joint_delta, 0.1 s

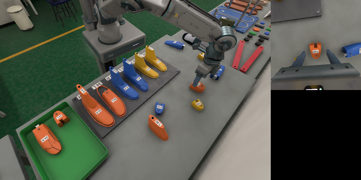R joints 9 57 48 75 -43 67 -145, 655 177 54, 0 0 -100, -12 99 0, 73. Torso joints 515. Base. Camera 830 -324 563, -49 33 -81, 57 82 -1

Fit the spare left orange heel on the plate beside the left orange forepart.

R501502498504499494503500 B500500500
